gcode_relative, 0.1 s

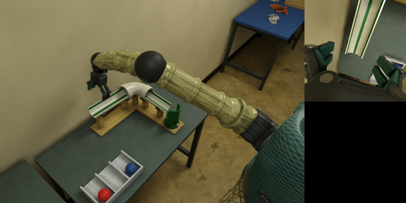R 511 -932 299, 10 -5 -99, -35 93 -9, 110. Base. Camera 817 120 1262, -39 -61 -69, -86 51 5

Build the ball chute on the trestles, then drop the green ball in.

G4 P0
